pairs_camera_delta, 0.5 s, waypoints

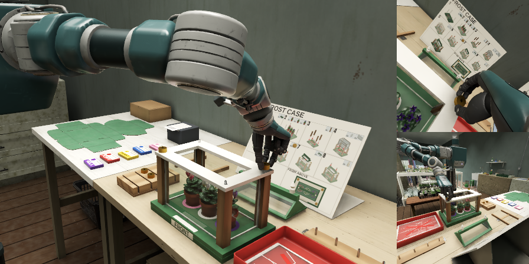R 172 80 907, -1 95 30, 67 -22 71, 17, tips 15 31 124, 24 62 125, 7 64 125, -10 43 56, -22 41 51. Base. Camera 565, 1 -95 -30

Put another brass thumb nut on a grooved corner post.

position x=+1 y=+0 z=+1 rotation rx=-0.4 ry=+31.4 rz=+10.3 grip=-15 thumb thumb_x=+2 thumb_y=+14 thumb_z=-4 index index_x=-2 index_y=-8 index_z=-2 middle middle_x=-1 middle_y=-9 middle_z=-3 ring ring_x=+0 ring_y=+0 ring_z=+0 little little_x=+0 little_y=+0 little_z=+0 | base forward=+0 left=+0 turn_left=+0.0
